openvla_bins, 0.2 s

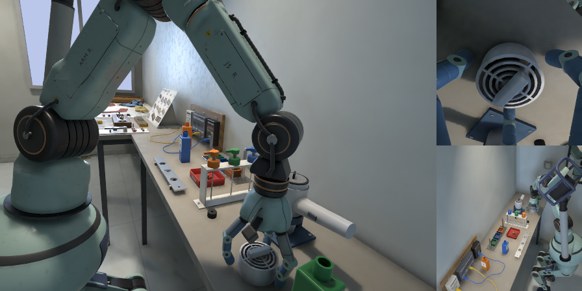R 80 222 429, -8 96 28, -52 -28 81, 94, tips 0 -55 147, 48 27 147, -47 27 147. Base. Camera 351, 8 -96 -28

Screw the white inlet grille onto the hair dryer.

128 128 128 128 128 128 165 128 130 128 126 127 128 130 126 127 128 128 128
